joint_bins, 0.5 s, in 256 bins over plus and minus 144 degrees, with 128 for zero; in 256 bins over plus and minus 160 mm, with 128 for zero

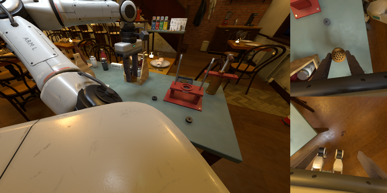R joints 140 16 -111 77 -43 98 -125, 434 -77 243, 0 0 -100, 0 -100 0, 128. L joints 50 136 -44 115 121 -92 120, 190 529 126, -1 0 -100, -78 -63 1, 47. Torso joints 196. Base. Head 70 40. Camera 99 80 375, 26 72 -64, 94 -34 0

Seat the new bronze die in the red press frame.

128 128 128 128 128 128 128 255 128 128 128 128 128 128 128 74 128 155 126 121 128 128
